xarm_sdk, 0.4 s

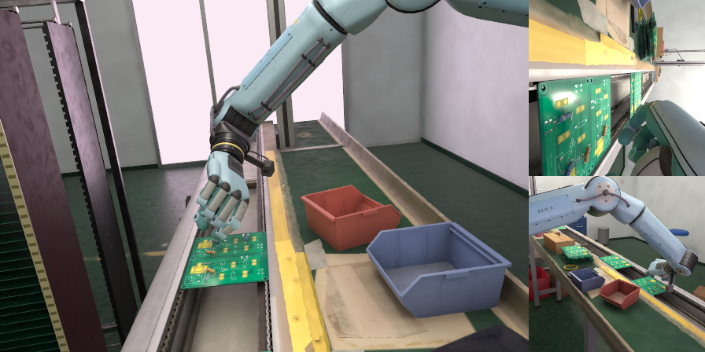R 754 481 36, 14 70 -70, -97 25 5, 20, tips 16 22 107, 17 71 107, 6 44 74, -10 40 66, -22 39 60. Camera 272 809 302, 68 -67 -30, -72 -69 -10
arm.set_servo_cartesian([753.6, 481.5, 35.8, 175.6, 45.8, -107.5])
arm.set_gripper_position(178)
arm.move_thumb(16.3, 22.5, 106.6)
arm.move_index(16.8, 71.4, 107.4)
arm.move_middle(6.1, 43.8, 74.5)
arm.move_ring(-9.6, 40.0, 66.4)
arm.move_little(-21.6, 39.2, 59.8)

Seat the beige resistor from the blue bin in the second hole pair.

arm.set_servo_cartesian([751.6, 483.0, 24.5, 177.1, 52.6, -89.1])
arm.set_gripper_position(181)
arm.move_thumb(16.3, 21.6, 106.7)
arm.move_index(16.8, 71.8, 107.5)
arm.move_middle(6.1, 44.3, 74.1)
arm.move_ring(-9.6, 40.1, 66.7)
arm.move_little(-21.4, 39.3, 59.9)
